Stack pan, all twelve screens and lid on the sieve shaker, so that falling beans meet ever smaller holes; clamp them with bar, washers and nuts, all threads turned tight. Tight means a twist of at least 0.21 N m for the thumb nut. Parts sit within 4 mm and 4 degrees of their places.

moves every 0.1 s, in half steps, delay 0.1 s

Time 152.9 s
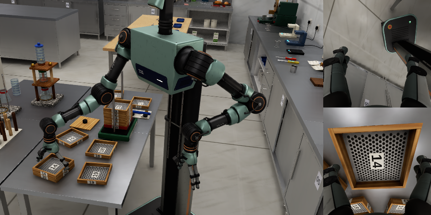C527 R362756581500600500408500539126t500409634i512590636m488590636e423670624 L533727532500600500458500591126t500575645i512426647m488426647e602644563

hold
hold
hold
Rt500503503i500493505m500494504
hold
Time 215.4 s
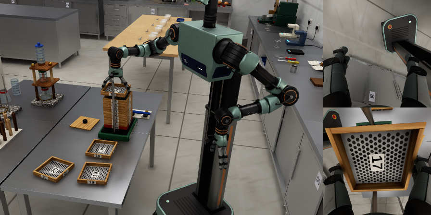C527 R433693693500600500401500516126t500418641i512582641m488582641e488641749 L574727570500600500478500598126t500575645i512426647m488426647e648644586

hold
hold
hold
hold
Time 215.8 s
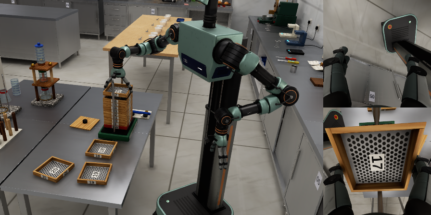C527 R435694693500600500401500516126t500418641i512582641m488582641e489638751 L574727570500600500478500598126t500575645i512426647m488426647e648644586

hold
R500504500
R498512502502502500500
R498514502
R500512500
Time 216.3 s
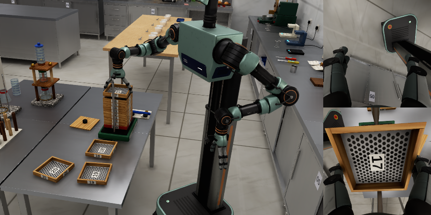C527 R435695693500600500401500516126t500418641i512582641m488582641e490640750 L574727570500600500478500598126t500575645i512426647m488426647e648644586

R500510500
R502508498
R502508498
R502508500
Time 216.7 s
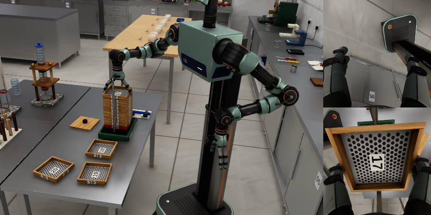C527 R434698693500600500401500516126t500418641i512582641m488582641e491644748 L574727570500600500478500598126t500575645i512426647m488426647e648644586

hold
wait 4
R500498500
hold
hold
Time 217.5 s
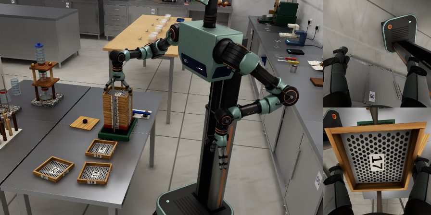C527 R434699693500600500401500516126t500418641i512582641m488582641e491644748 L574727570500600500478500598126t500575645i512426647m488426647e648644586

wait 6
Rt500514506i500488505m500488505
R502500498t500501500i500500501m500500501
R502502498t500499499i500502499m500502499
Rt500498498i500502498m500502498
Rt500497498i500502498m500502498
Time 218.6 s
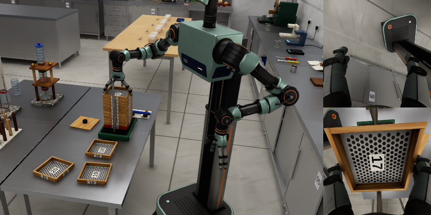C527 R434699693500600500401500516126t500416639i512585640m488585640e491645748 L574727570500600500478500598126t500575645i512426647m488426647e648644586

Rt500493495i500505496m500505496
Ri500506496m500507496
Rt500496497i500504497m500504497
Ri500501499m500501499
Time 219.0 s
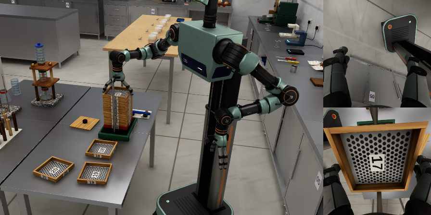C527 R434699693500600500401500516126t500409635i512590636m488590636e492645748 L574727570500600500478500598126t500575645i512426647m488426647e648644586

hold
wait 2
R502486500i500501500
R502466500m500501500
R494454501
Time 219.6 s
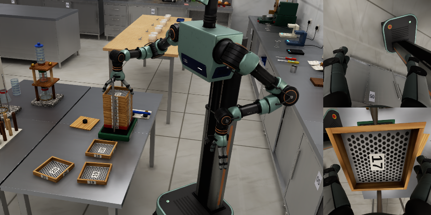C527 R434697693500600500401500516126t500409634i512590635m488590636e491644748 L574727570500600500478500598126t500575645i512426647m488426647e648644586

R481456502
R462468506
R439484509
R422496511
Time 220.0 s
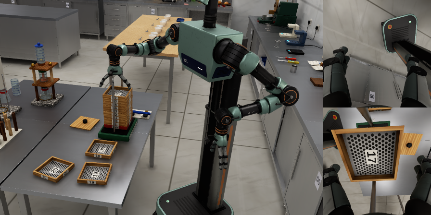C527 R429690694500600500401500516126t500409634i512591636m488591636e487640749 L574727570500600500478500598126t500575645i512426647m488426647e648644586

R414500510
R412498501
R417498486
R422498462502498502500
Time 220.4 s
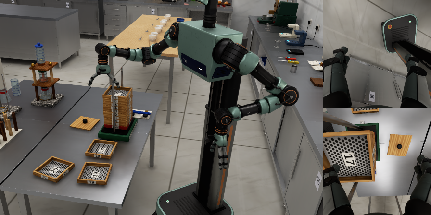C527 R410690695501600500401501516126t500409634i512591636m488591636e479649734 L574727570500600500478500598126t500575645i512426647m488426647e648644586

R431498440502494502500
R442498420502492502500
R455498406502488502500
R473502398502486502500
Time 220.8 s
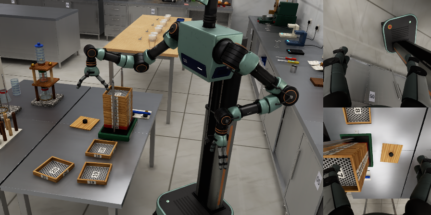C527 R396690682501600500401501512126t500409634i512591636m488591636e469654711 L574727570500600500478500598126t500575645i512426647m488426647e648644586

R494506396502484502500
R516518399500484502500
R533534405500484502500
R545544418500486500500
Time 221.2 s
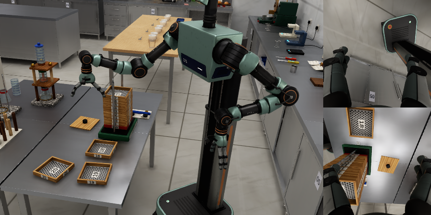C527 R396693660500600500400500500126t500409634i512591636m488591636e466655690 L574727570500600500478500598126t500575645i512426647m488426647e648643586

R549548425500486500500
R544542440500488502500
R538534455500490500500
R524518477
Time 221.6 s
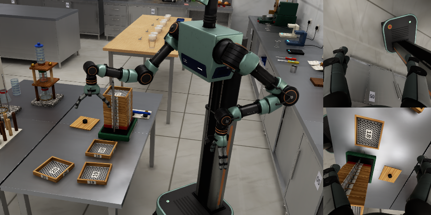C527 R405703645500600501400500491126t500409634i512591636m488591636e475661679 L574727570500600500478500598126t500575645i512426647m488426647e648643586

R512508490498498500500
hold
hold
hold
